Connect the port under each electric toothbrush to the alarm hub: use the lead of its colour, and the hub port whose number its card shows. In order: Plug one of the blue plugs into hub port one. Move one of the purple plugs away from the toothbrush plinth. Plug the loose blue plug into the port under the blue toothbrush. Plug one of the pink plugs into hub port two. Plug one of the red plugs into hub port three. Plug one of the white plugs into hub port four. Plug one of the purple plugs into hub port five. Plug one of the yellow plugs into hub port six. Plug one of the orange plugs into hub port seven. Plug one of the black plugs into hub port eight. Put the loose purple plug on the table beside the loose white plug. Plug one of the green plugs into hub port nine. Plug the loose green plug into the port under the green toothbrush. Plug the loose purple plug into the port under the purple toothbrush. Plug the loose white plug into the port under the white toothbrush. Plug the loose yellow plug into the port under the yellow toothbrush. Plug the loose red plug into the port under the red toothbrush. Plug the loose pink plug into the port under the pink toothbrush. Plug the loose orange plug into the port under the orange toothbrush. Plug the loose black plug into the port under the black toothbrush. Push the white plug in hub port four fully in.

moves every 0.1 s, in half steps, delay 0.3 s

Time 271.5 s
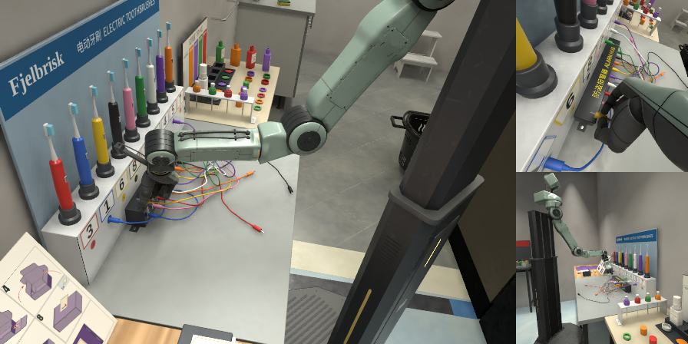C537 R439689448468592478523531592000t522546628i524571630m508554575r487552567e538617447

R484500504
R484498502
R486498501
R490500500500500502500
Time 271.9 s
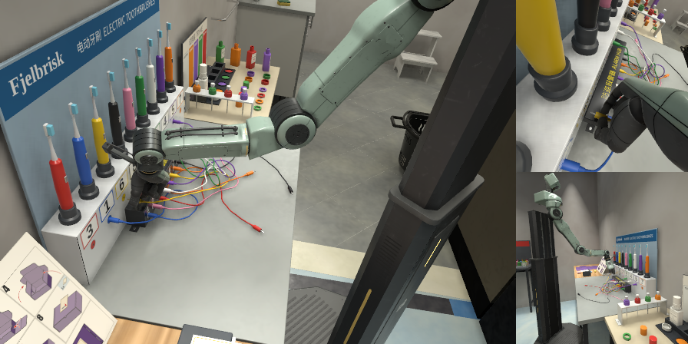C537 R434690448469592477523531592000t522546628i524571630m508554575r487552568e532613447

R492500500501504512500
R496500499503506522500t501505498i501494497m500500501
R498500500504504516500t501504499i501495498
R500500500501502506500
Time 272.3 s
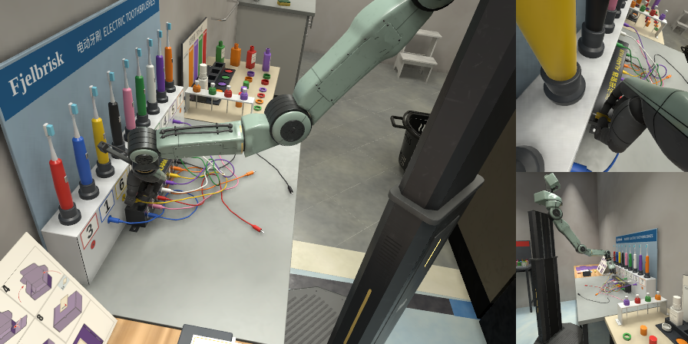C537 R431690449468592477522531592000t522546628i524571630m508554575r487552568e529611446

hold
hold
hold
hold
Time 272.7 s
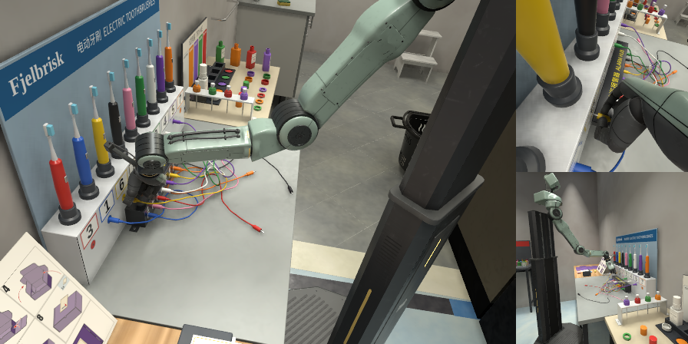C537 R430689449458588480522532592000t522546628i524571631m508554576r487552568e533614446

hold
R502502501
hold
hold
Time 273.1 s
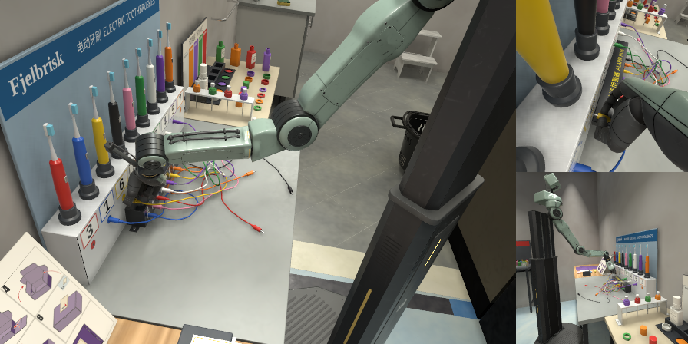C537 R430690449458588480522532592000t522546628i524571631m508554576r487552568e533614446

hold
hold
hold
hold
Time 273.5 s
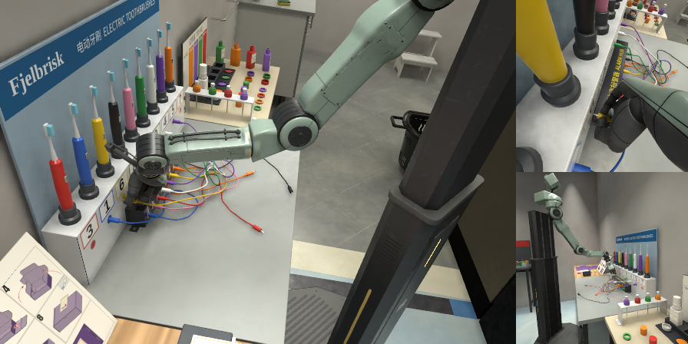C537 R430690449458588480522532592000t522546628i524571631m508554576r487552568e534614446

hold
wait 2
R510500500
R520498497
R526500496
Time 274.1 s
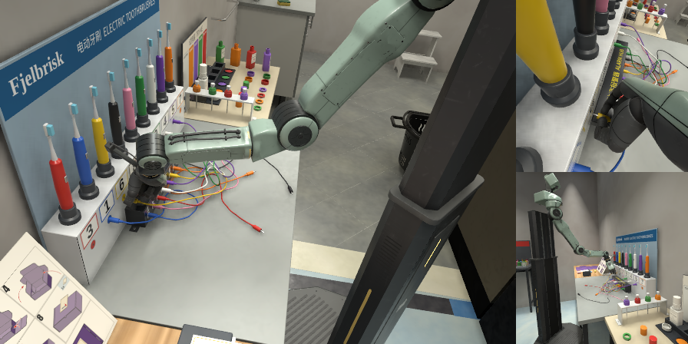C537 R430690449458588480522532592000t522546628i524571631m508554576r487552568e534614446

R524500496
R514500499
hold
hold
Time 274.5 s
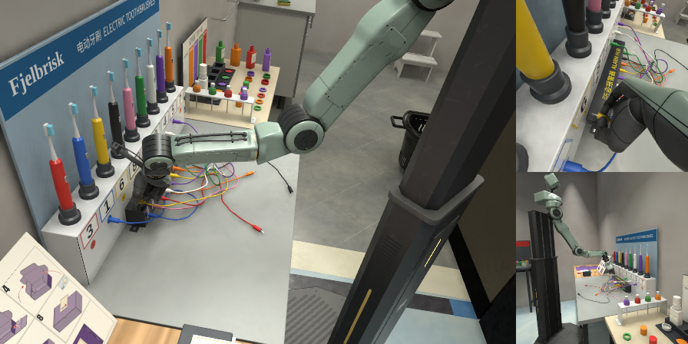C537 R434690448458589480522531592000t522546629i524571631m508554576r487552568e538617447

R500500500
hold
hold
hold
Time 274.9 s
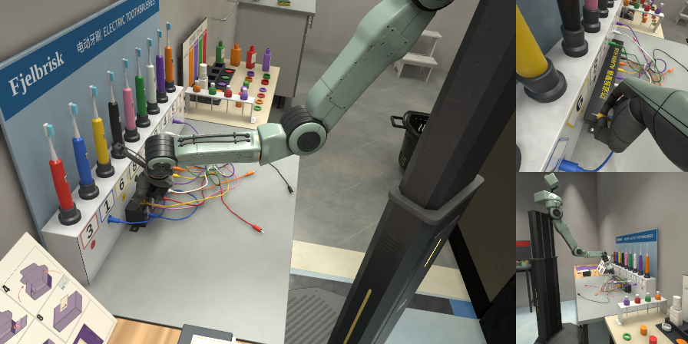C537 R435690448458588480522532592000t522546629i524571631m508554576r487552568e539618447

hold
hold
hold
hold
hold
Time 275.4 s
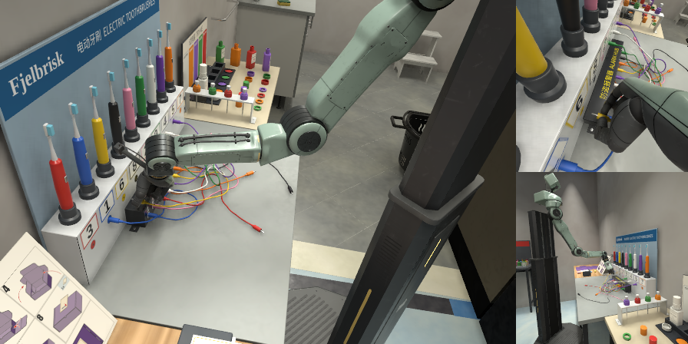C537 R435690448458588480522532592000t522546629i524571631m508554576r487552568e540618447

hold
R496498501497500495500
R494496499496498491500
R492494500493498489500t500504497
R490494502493498489500t500504498
R488496503
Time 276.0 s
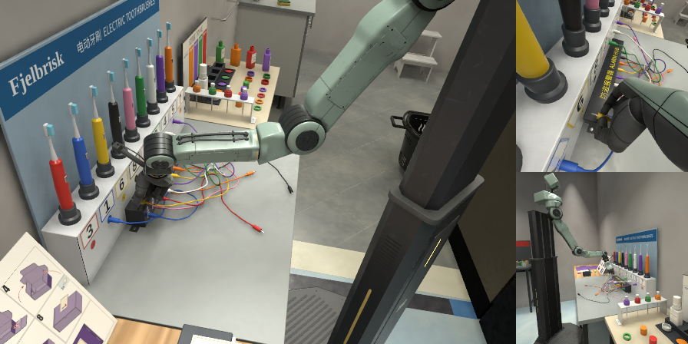C537 R435689448460589478523532592000t522546629i524571631m508554576r487552568e538617447

R484498502
R484500502
R484498502
R486500503
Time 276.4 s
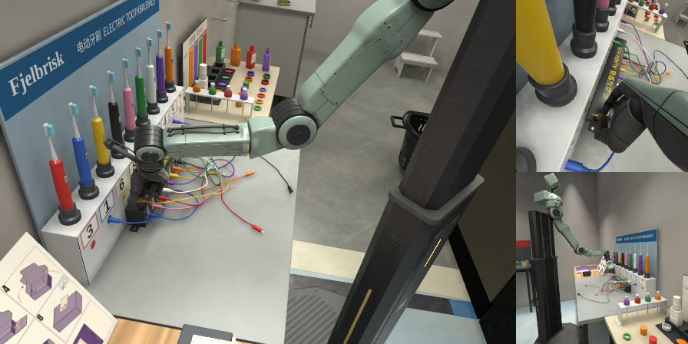C537 R432689448466591475523534591000t521545628i524571631m508554576r487552568e532613447

R490500502500502502500
R492498502502504510500
R496498499504506516500
R498500499503504512500t501505498i501494497
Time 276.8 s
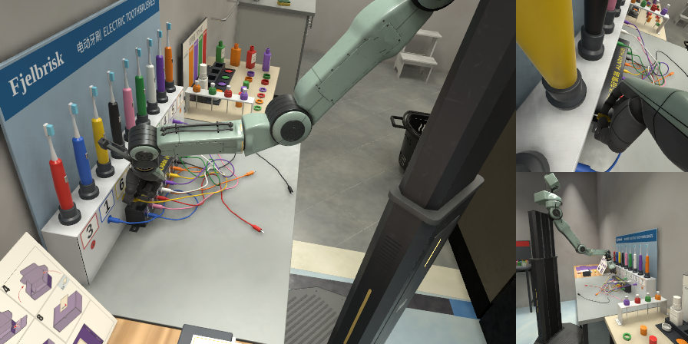C537 R429689449466591475524534591000t521546628i524571631m508554576r487552568e529612447

Rt501506497
Rt501504498i501495497
Rt501505498i501494497
Rt501506497i501493496
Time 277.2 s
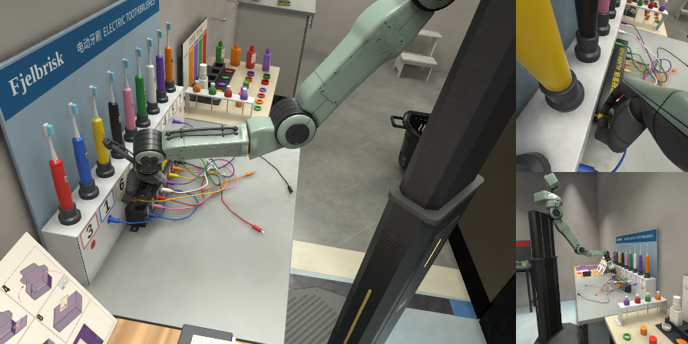C537 R428689449458588478524534591000t521546628i524571631m508554576r487552568e532613447

Rt502509496i502490495
R494500499500504502500t503516491i504484490m500500502r500500501
R488500501501510506500t504524485i505476484m500500501
R484500502501512506500t505525484i502475483
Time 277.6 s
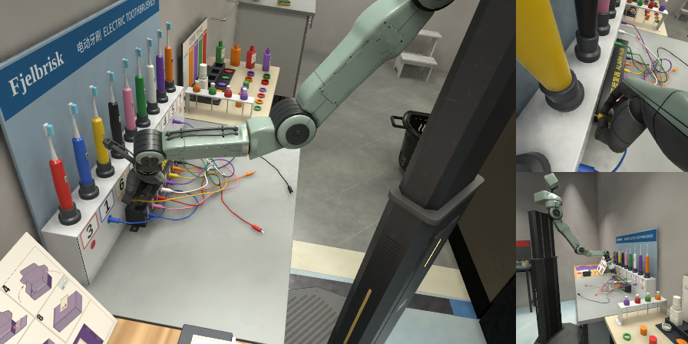C537 R428689449458588478524534591000t521546628i524571631m508554576r487552568e532613447

R484498500500510502500i499475483m500500499r500500499
R488500501500506500500i503473481
R486500503i506473480m500500499
hold
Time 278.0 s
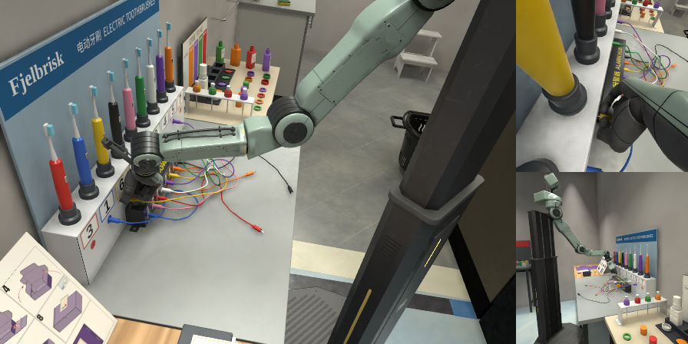C537 R426689449453587482529534589000t518548627i525572632m508554577r487552568e530612446

hold
hold
hold
hold
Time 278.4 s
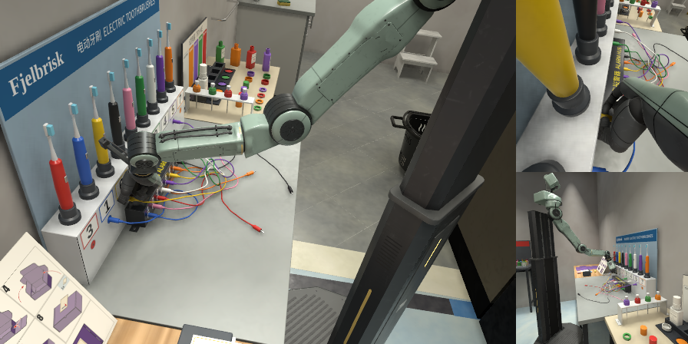C537 R425689449453587482530534589000t518548627i524572632m508554576r487552567e528610445

R488500503500494500500
R484500504500490500500
R484500504500492500500
hold
hold
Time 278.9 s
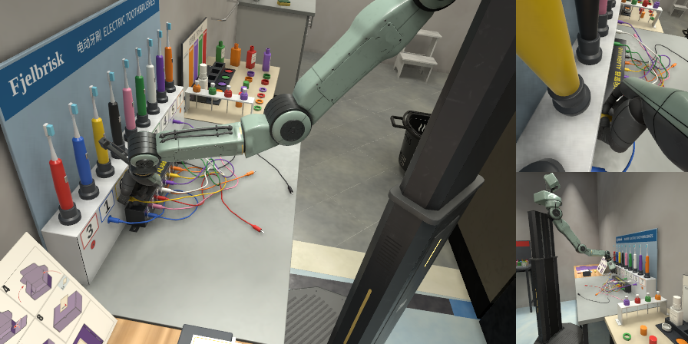C537 R425689449454587481528534590000t518548627i524572632m508554576r487552567e528611446

R480498503
R476496504
R476496504499498502500
hold
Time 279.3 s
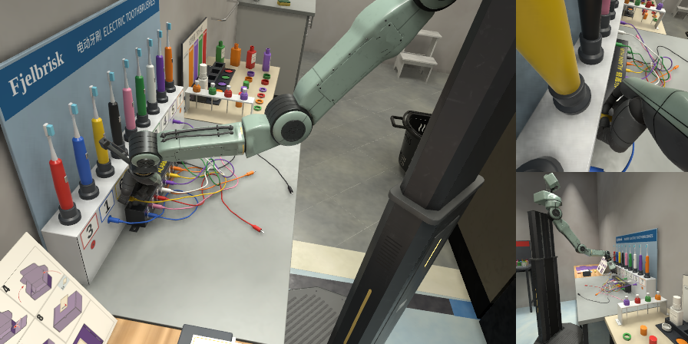C537 R425689449455587481526534590000t518548627i524572632m508554576r487552567e529611446

hold
R474494504500496502500
R474492504500494502500
R472496505499494502500
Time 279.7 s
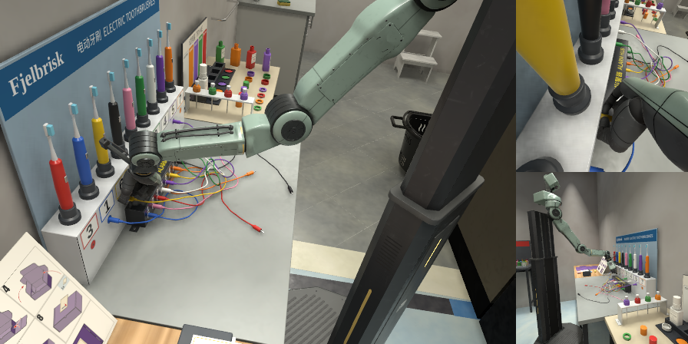C537 R425689449455587480526534590000t518548627i524572632m508554576r487552567e528611446

R472500505
R472498505
R472496503
R472494503
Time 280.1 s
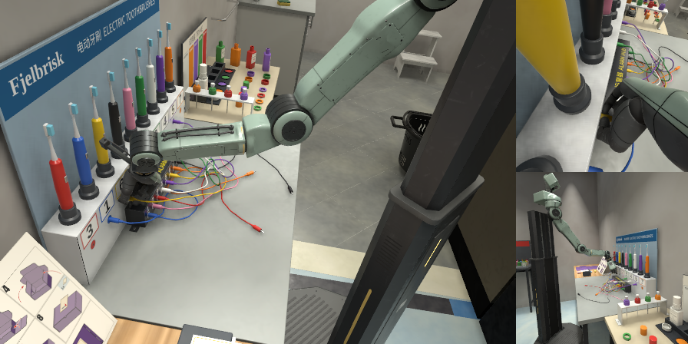C537 R425689449455587479525534591000t518548627i524572632m508554576r487552567e529611446

hold
hold
R478494503
R484494502t506519489i504479487
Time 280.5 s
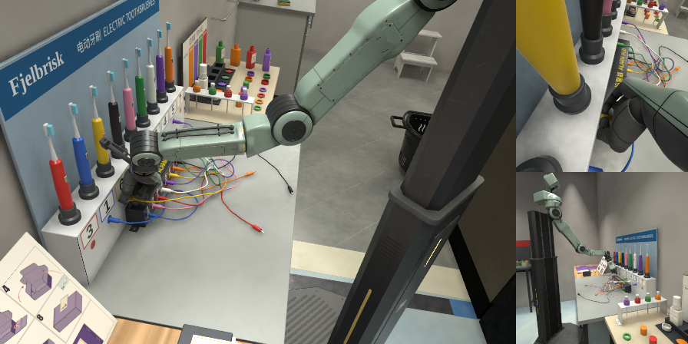C537 R425689449455587479525534591000t518548627i524572632m508554576r487552567e529611446

R490496502t502507497i501492496
R494494501t500499500i499500500
R494494501i499501500
Rt500498500i500501500
R496498501t500498500i500501500
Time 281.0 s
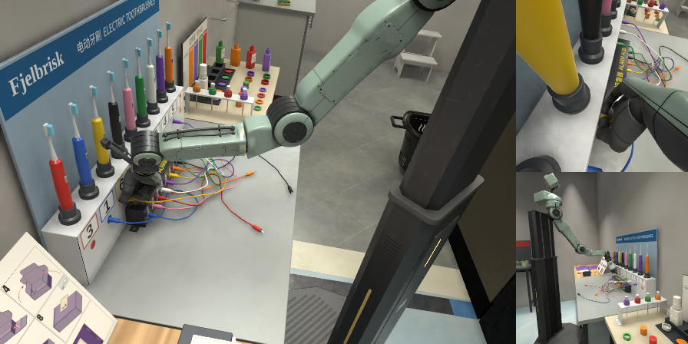C537 R425689449455587479524535591000t519548627i524572632m508554576r487552567e530612446

Rt500497500i500503500
Rt501492501i499506499m500499504r500499503
Rt502492501i499506499m500498508r500497507
Rt503494501i500504499m500498509r500497508
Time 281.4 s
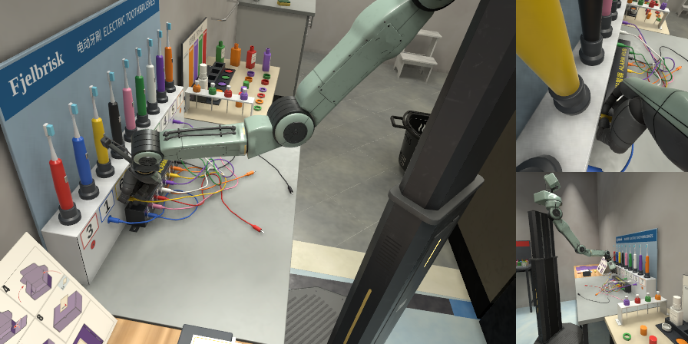C537 R425688449454586479524535591000t518546627i523574632m508554576r487552567e531612447

Rt503496501i500501499m500500507r500499507
Rt504496501i500498499m499501505r500500505
R500500500i500497500
R502502500500498500500t504497501m500500502r500500502
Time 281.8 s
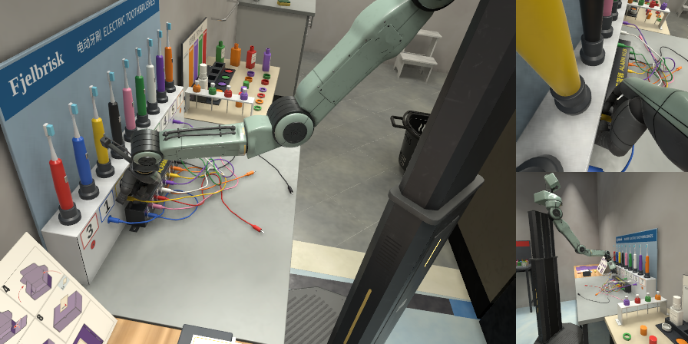C537 R425688449454586479523535591008t519539628i523580631m508552584r487549574e531612447

R509504502500496500500
R513506503500494498500t503498502i500499500m500500501
R515508504500494498500t501499501
R515508504500496500500t499501500
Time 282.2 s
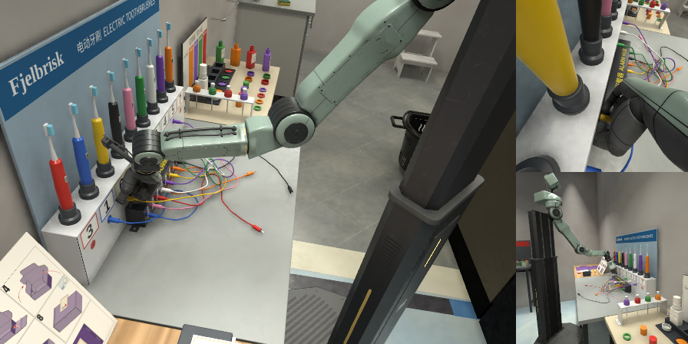C537 R426689449454586478523535591010t522536628i523578631m508552588r487549579e532613447

R513506503500498500500
R509502502500498500500t498501499
hold
hold
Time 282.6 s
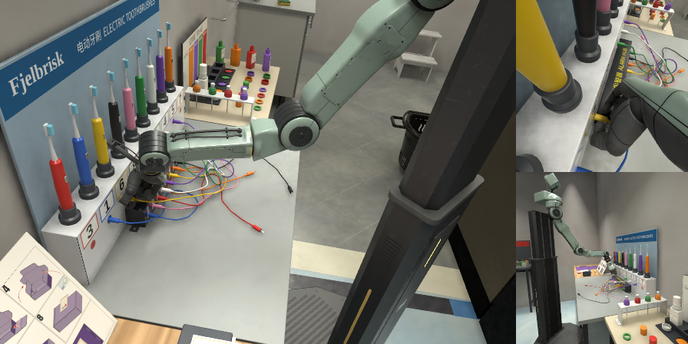C537 R429690450456586476519535592011t524535629i523577631m508552589r487549580e535615448

Rt500501500i500498500
Rt500504500i500495500
hold
Ri501495500
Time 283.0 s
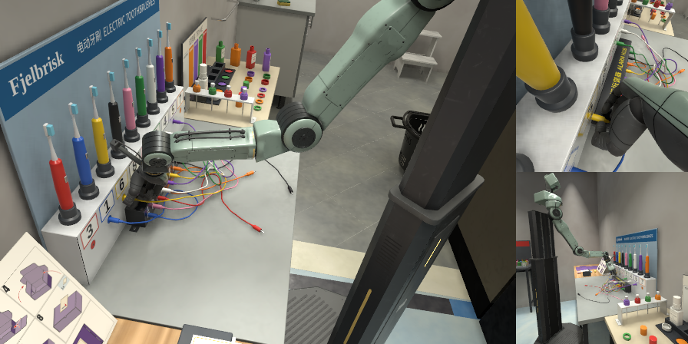C537 R430690450456586476519535592010t522536628i523577631m508552589r487549580e537616448

Rt500497500i501495500
Ri500495500
Ri500495500
Ri500495500
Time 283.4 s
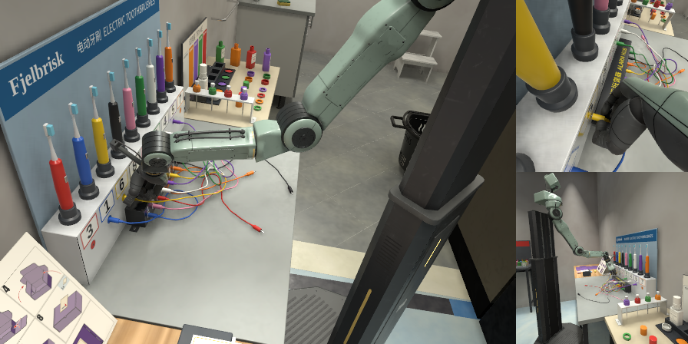C537 R430690450456586476519535592004t522539629i524571631m508552589r487549580e537616448

Ri500497500
Rt501503499i501498498m500500499r500500499
Rt501507498i501495496m500500497r500500497
Rt501510496i502492494m500500496r500500496
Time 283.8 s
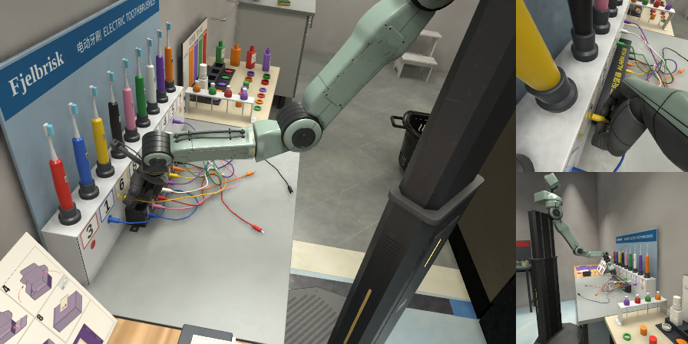C537 R430690450456586476519535592005t522536629i525566631m508552589r487549580e537616448

Rm500500496
Rt501510496i502491496m500500496r500500497
Rm500500496r500500497
Ri501490496m500500496r500500497
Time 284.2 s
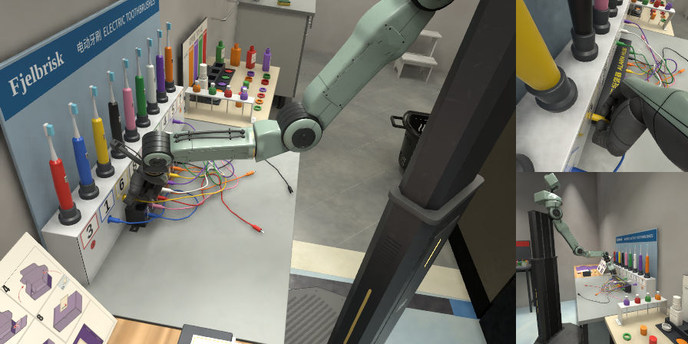C537 R430690450456586476519535592000t523539628i525564629m508552586r487549576e537616448

Ri500490495m500500496r500501497
Rm500500496r500501497
hold
Rt502513495i503488493m500501498r500501498
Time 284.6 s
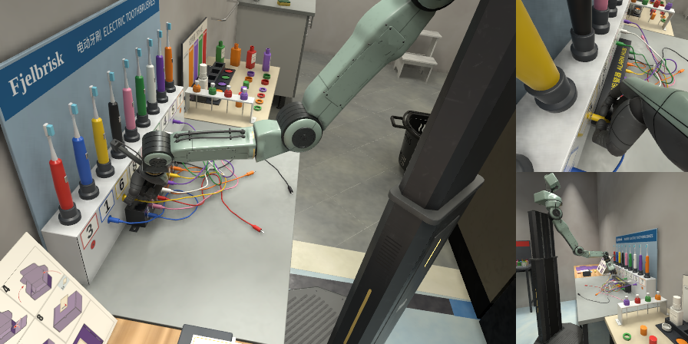C537 R430690450456586476519535592000t522539628i525564631m508552580r487549572e537616448

R496500499500506500500t503521489i505481487m500501500
R493500498501514498500t504526485i506476482m500501500r500501498
R489500498501514498500m500501499r500501499
R486500501500512498500t504528484i506474481r500501499
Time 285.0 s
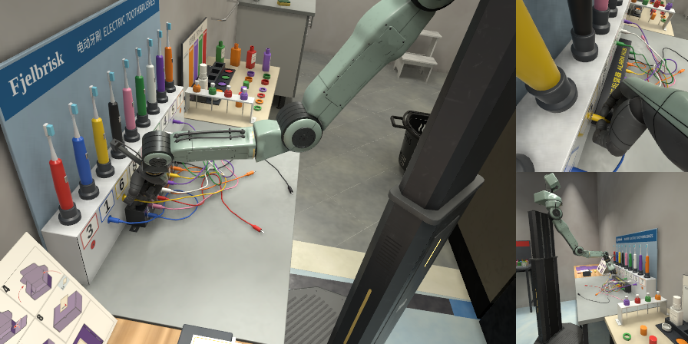C537 R430690450456586476519535592000t522539628i525564631m508553577r487550569e537616448

R484500502500508500500
R484502502500504500500
R486502501
hold
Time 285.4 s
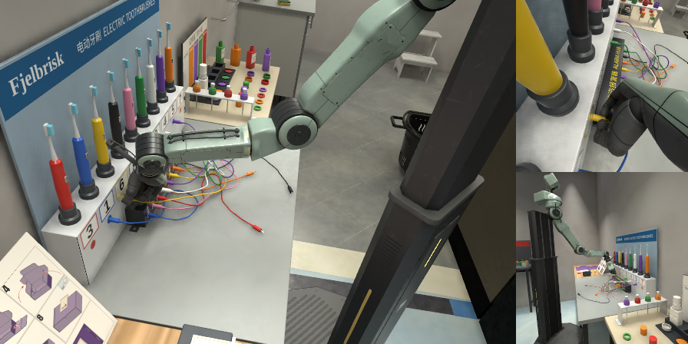C537 R429690450455587481528534590000t521540628i525564631m508554576r487551568e533614447

hold
R488502501t503515493i503485491
R490502502t501500500i500499500
R490502502500496498500t500499500i500501500
R494502499500492498500
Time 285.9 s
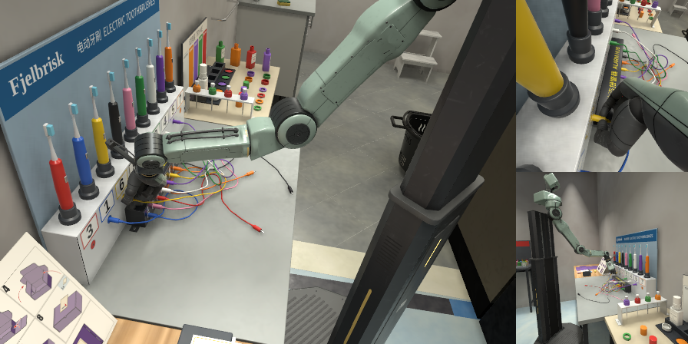C537 R429690450454587482529534590000t520540628i525564631m508554576r487552568e532613446

R500502498500490500500t501499500i500501500
R504502499500488500500i500501500
Rt500495500i499505500m500500501r500500501
Rt501492501i498512499m500499506r500498505
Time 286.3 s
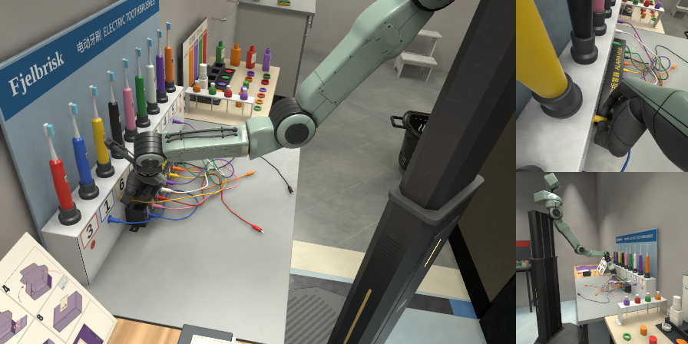C537 R428690451455587480525534591002t520539628i525566632m508554576r487552568e533614447

Rt501493500i498513498m500498509r500499506
Rt501498500i499507499m500498509r500499507
R502498501t501502500i500501500m500500507r500499506
R504492501t501503500r500498505
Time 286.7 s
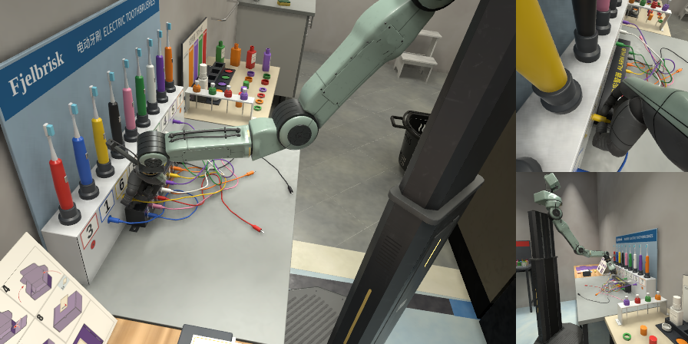C537 R428690450456587478521534592010t520534629i524572631m508554578r487551570e534614447

R509484502t501503500r500499503
R520472499m500500501
R534462498500498500500
R551462498500490500500
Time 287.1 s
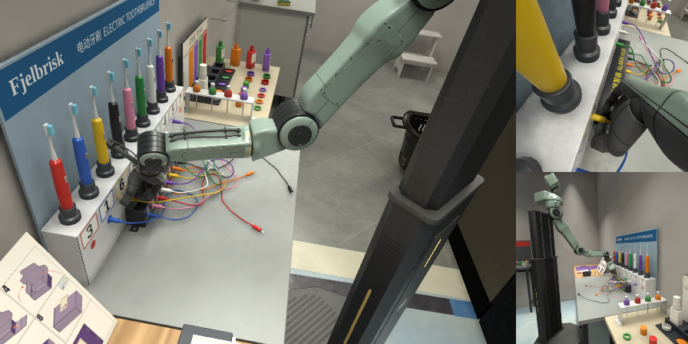C537 R429690450456587478521534592014t522533629i523579630m508552588r487549578e534615447

R562464500502482500500
R570474502504466501500
R575486505507448502500
R574494509507438502500
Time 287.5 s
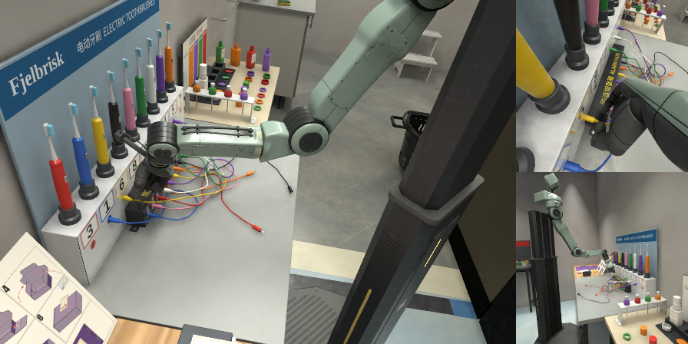C537 R436682450457587476518534592012t522535629i523578630m508552589r487549579e544620449

R566498511507434504500
R560502510507436504500
R554502510507440504500
R551502508505444505500
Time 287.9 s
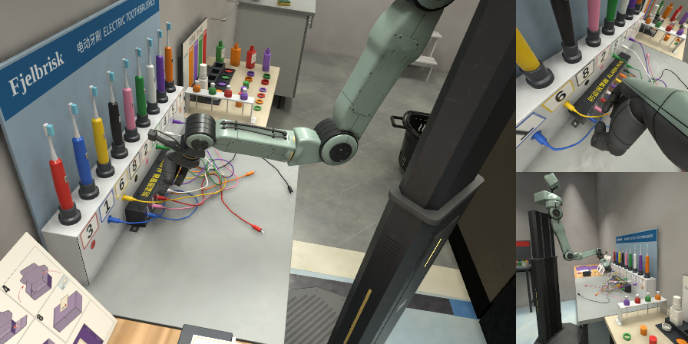C537 R452678451466588467485530594012t522535629i523578630m508552589r487549579e565628453

R549502507503446505500
R547500507504448507500
R547500507504450507500
R547500507501450506500
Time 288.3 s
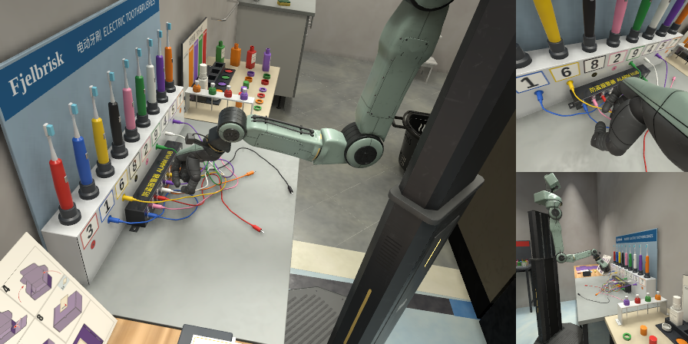C537 R466678452481589459442524578012t522535629i523578630m508552589r487549579e583630456

R545500506501450506500
R543500506501452506500
R545502506501452506500
R547502505499448506500
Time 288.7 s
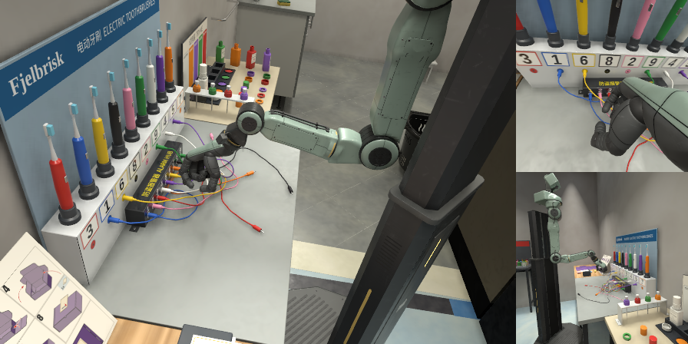C537 R478678454495589456413518546012t522535629i523578630m508552589r487549579e595630455

R549502507499446506500
R551504506499444506500
R553512506498442507500
R555522505495440505500
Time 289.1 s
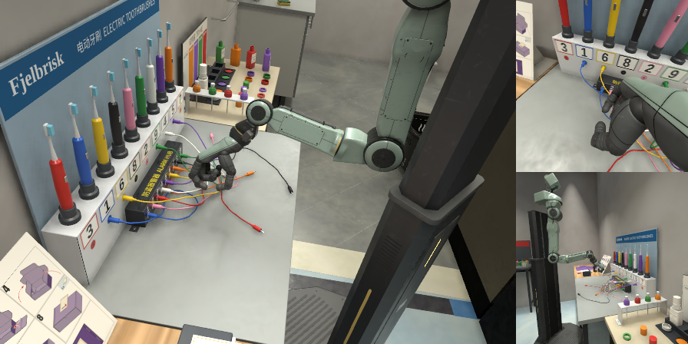C537 R487678455506590456402513515012t522535629i523578630m508552589r487549579e596630454

R553538506497442503500
R547554507497446503500
R545566506497450503500
R540570505497454503500
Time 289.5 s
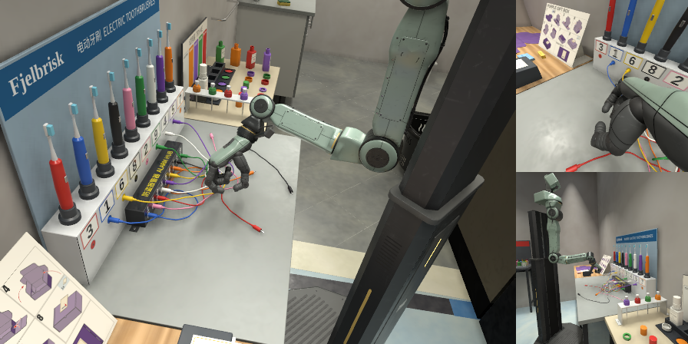C537 R501682456520590461406506466012t522535629i523578630m508552589r487549579e592630454

R535564502496460501500
R530554503496466501500
R521538503499476502500
R515524501500486500500
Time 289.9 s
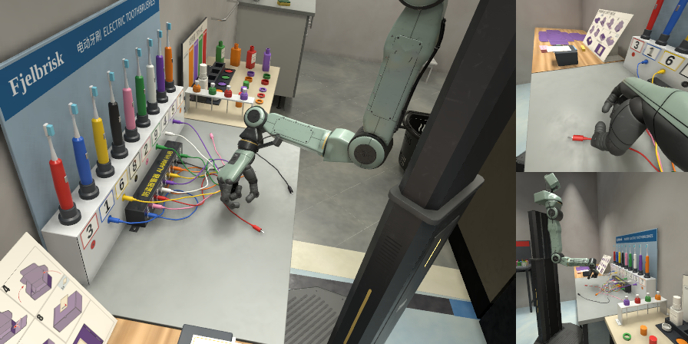C537 R510695457530590467422503437012t522535629i523578630m508552589r487549579e587630457

R506510501500494500500
hold
hold
hold
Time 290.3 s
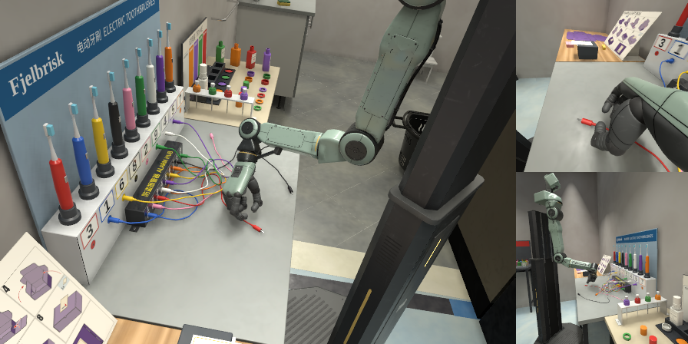C537 R516704458535589471436500423012t522535629i523578630m508552589r487549579e582630460

hold
R507506494
R514514488500498500500
R522524480500496500500
R525528477502496500500
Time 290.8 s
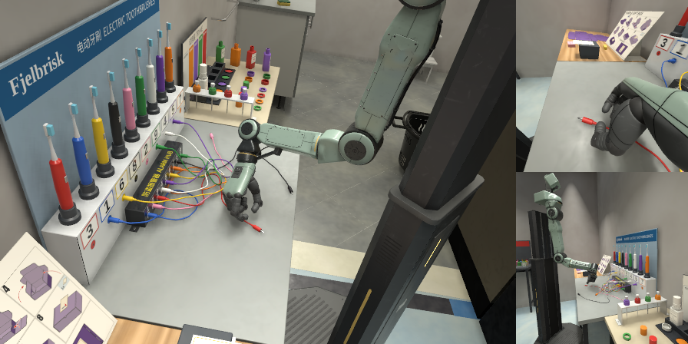C537 R516704458535589471436500423012t522535629i523578630m508552589r487549579e583630459

R521530483
R512530489500498500500
R505522497
R500514500
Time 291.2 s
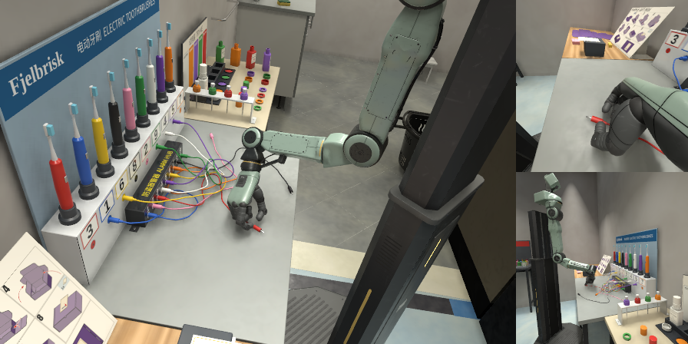C537 R521710454536589473438501421012t522535629i523578630m508552589r487549579e585630458

hold
hold
Rt499502500i500497500
Rt499504500i500496500
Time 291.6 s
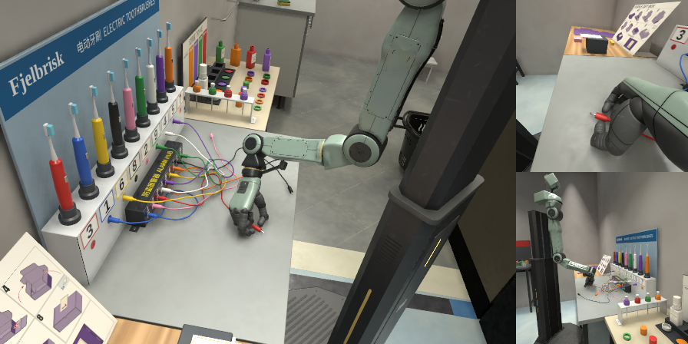C537 R521713453536589473439501421012t523534628i524578630m508552589r487549579e585630458

hold
R502504500i501496501
Rt499502501i501496501
Ri500496501
